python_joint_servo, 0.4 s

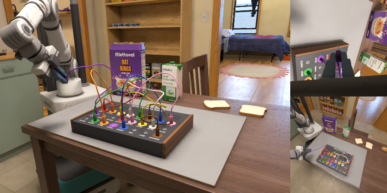R joints 33 34 77 26 101 -68, 532 -194 204, -19 63 -75, -47 61 63, 10. Torso joints 341. Base. Camera 1381 -498 392, -74 61 -30, 64 77 -3
arm.servo_j([0.577, 0.594, 1.347, 0.446, 1.770, -1.189])
arm.gripper.move(0.010)
torso.move(0.341)
base.move(0.000, 0.000, 0.000)

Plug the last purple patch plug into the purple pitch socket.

arm.servo_j([0.579, 0.778, 0.999, 0.573, 1.802, -1.570])
arm.gripper.move(0.000)
